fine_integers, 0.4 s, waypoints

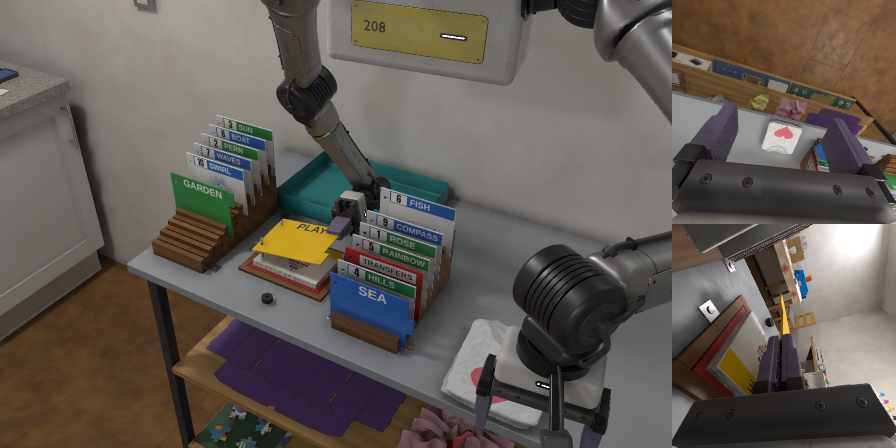R -76 -202 87, 99 -12 -8, 6 -17 98, 2. L 536 290 387, 0 0 -100, 0 -100 0, 94. Base. Camera 1016 275 943, -75 -33 -57, -40 92 0
-7557,-20212,8651,14407,10836,11997,213,53583,28957,38674,-31414,0,-2,9400,0,0,0

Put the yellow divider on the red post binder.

-7426,-20632,8376,15461,10034,12842,13,53579,28940,38666,-31415,0,0,9400,1,10,1
